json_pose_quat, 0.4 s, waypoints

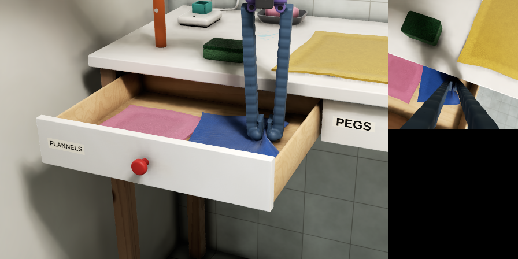R 864 267 761, 1 3 -100, 84 -54 0, 5. Camera 344 -820 1314, 29 86 -42, 94 -33 -3
{"arm": {"position": [0.864, 0.267, 0.761], "rotation": [0.008, -0.877, -0.481, -0.012], "gripper": 0.005}}

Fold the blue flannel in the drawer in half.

{"arm": {"position": [0.859, 0.269, 0.768], "rotation": [0.008, -0.877, -0.479, -0.010], "gripper": 0.006}}
